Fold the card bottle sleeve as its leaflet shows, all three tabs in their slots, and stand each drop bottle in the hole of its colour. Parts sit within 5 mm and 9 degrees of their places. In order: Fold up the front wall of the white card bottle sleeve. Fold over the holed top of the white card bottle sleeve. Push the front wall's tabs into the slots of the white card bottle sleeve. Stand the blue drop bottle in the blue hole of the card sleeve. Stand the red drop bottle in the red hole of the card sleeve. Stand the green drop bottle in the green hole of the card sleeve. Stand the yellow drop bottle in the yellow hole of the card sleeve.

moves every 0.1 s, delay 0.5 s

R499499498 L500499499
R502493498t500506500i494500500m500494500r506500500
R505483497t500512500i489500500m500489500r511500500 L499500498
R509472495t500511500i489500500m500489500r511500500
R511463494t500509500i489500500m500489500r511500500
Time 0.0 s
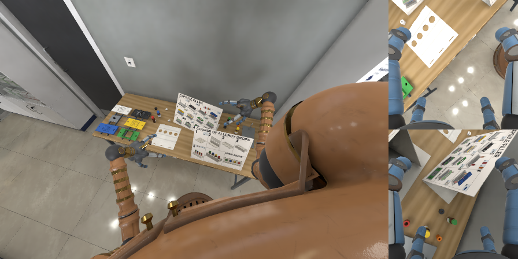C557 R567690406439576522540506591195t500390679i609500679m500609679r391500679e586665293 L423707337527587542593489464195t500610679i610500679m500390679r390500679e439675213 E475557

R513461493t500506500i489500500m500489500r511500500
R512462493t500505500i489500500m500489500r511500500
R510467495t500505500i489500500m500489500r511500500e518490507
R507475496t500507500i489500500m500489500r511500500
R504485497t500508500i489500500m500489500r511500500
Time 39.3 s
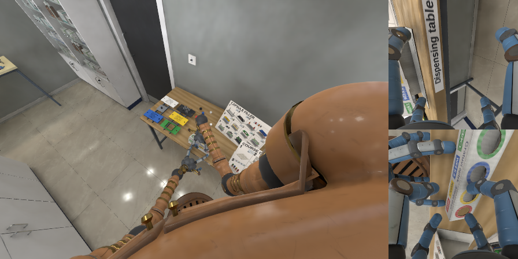C557 R518740365509599487593496536080t500450679i549500679m500550679r450500678e548675277 L504774351547557567534558426195t500610679i610500679m500390679r390500679e444675221 E475557

L501504500
R501500500 L500503499
Ri501499501 L499502499
R501501501 Lm499501500
R501502501 Li499501501
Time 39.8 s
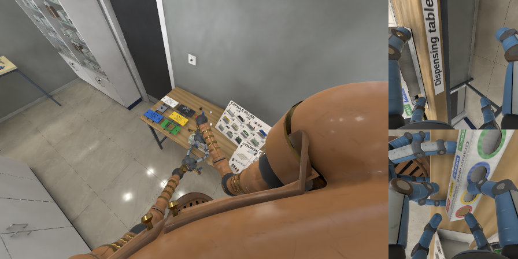C557 R518740365509599486593496536080t500450679i550501679m500550679r450500678e548675277 L505775352547557567534558426195t500610679i610500679m500390679r390500679e444675223 E475557

R501502500 L500500499m498502501
R501501499 Li498502501
Ri502500500
R500500499 Li498502501m498502501
Li498502501m498502501
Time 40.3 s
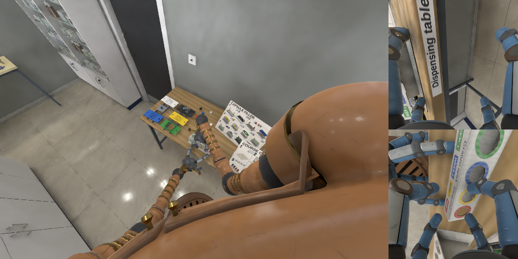C557 R518741366509599486593496536080t500450679i549500679m500550679r450500678e549675278 L505776352547557567534558426195t500610679i611499678m501389678r390500679e444675225 E475557

Ri502500501 L500500499
L500496499i497502501m497503501
L499493499
R501501499 L497493497i499500500m499501500
R501502500 L496494494i501499499m501499499
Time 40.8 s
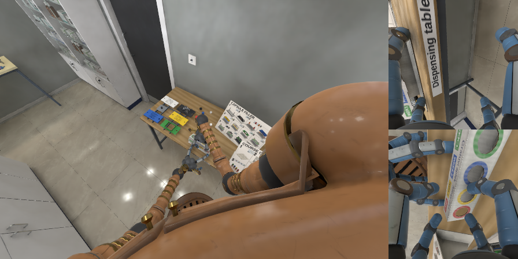C557 R519741366509599486593496536080t500450679i549500679m500550679r450500678e550675279 L505776352548557567534558426195t500610679i611499679m501389679r390500679e444675225 E475557

R501503501 L496496493m502498499
R502504501 L496498494
R502504502i503501501
R502504502 L500500500
R503504502i504502501 L502500501
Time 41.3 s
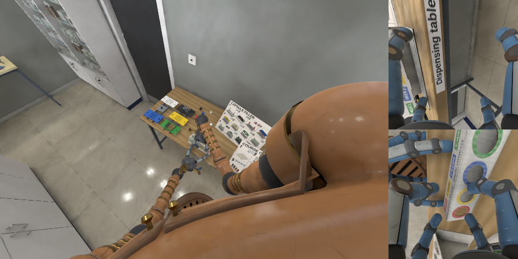C557 R519741367509599486593497536080t500450679i550500679m500550679r450500678e550675278 L504773351547557567534558426195t500610679i608501680m498392679r390500679e444675222 E475557

R502503501i505502501 L502500502
R501502500 L502500502
R501501500 L502499502
hold
hold
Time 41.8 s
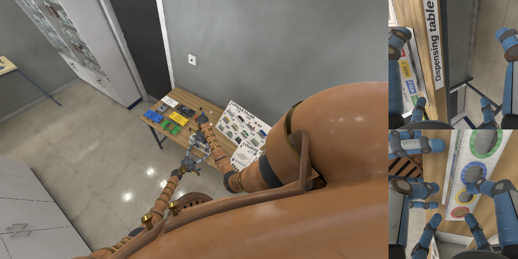C557 R520743368509599487593497536080t500450679i548499679m500550679r450500678e551674280 L503773350547557567534558426195t500610679i609500679m500390679r390500679e443675220 E475557

hold
R499499497 L502499502
R498499496 L504499504
R497499495i503501501 L504499505
R496500494 L503500503
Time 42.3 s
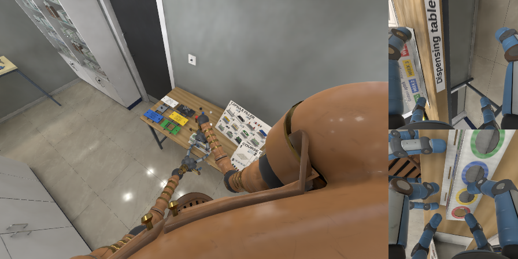C557 R520744369509599486593497536080t500450679i550500679m500550679r450500678e552674281 L504773351547557567534558426195t500610679i609500679m500390679r390500679e444675221 E475557

R496500494
R497500495i502499500 L500499499
hold
R499500498i501498500
Ri501498501
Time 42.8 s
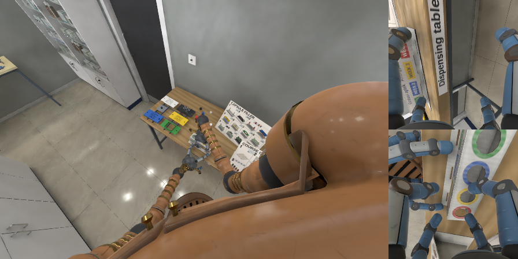C557 R519744368509599487593497536080t500450679i551502679m500550679r450500678e551674280 L505773353547557567534558426195t500610679i609500679m500390679r390500679e444675223 E475557

Ri501497501
hold
hold
R499500497
hold
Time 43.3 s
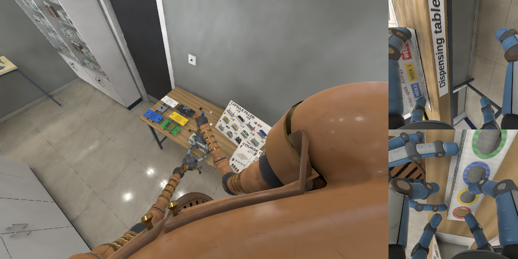C557 R518744366509599487593496536080t500450679i551502679m500550679r450500678e549675278 L506773353547557567534558426195t500610679i609500679m500390679r390500679e444675224 E475557

R498500497i500498500
hold
R499499497
hold
hold
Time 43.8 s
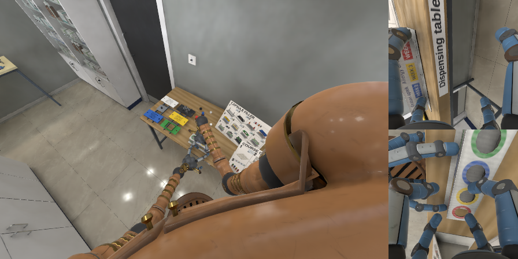C557 R518744366509599486593496536080t500450679i551500679m500550679r450500678e549675278 L506773353547557567534558426195t500610679i609500679m500390679r390500679e444675224 E475557

R500500499
hold
hold
R500501498i500501500
R499501498
R499501498
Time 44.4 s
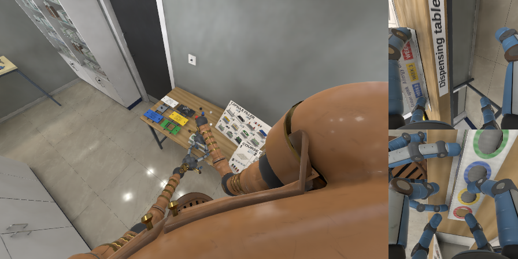C557 R518744366509599486593496536080t500450679i551499679m500550679r450500678e549675277 L506773353547557567534558426195t500610679i609500679m500390679r390500679e444675224 E475557

R500502498
R500502498i500501500
R500502498i500502501
R500503498
hold
